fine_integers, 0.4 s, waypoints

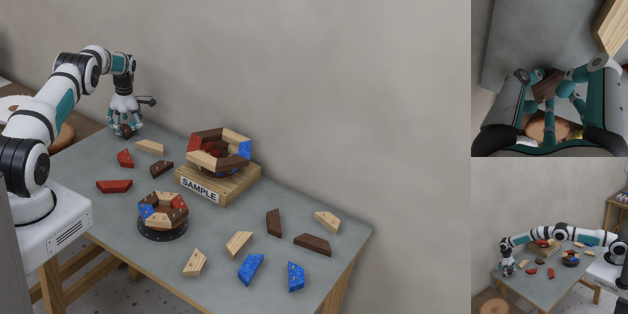R 729 304 21, 0 0 -100, -90 44 0, 45, tips 0 -27 151, 26 -8 108, 19 26 149, -18 26 149, -25 -9 108. Base. Camera -464 -790 1048, 72 39 -58, 52 -85 8
72940,30369,2078,-16571,26678,-10,4510,0,-2717,15076,2573,-814,10823,1910,2623,14912,-1843,2620,14921,-2534,-861,10832,0,0,0

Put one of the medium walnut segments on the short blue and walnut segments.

72568,30089,4918,-16457,26756,-16,3029,0,-2297,15106,2584,-814,10815,1705,2414,14895,-1707,2415,14877,-2580,-868,10855,-11,-5,0
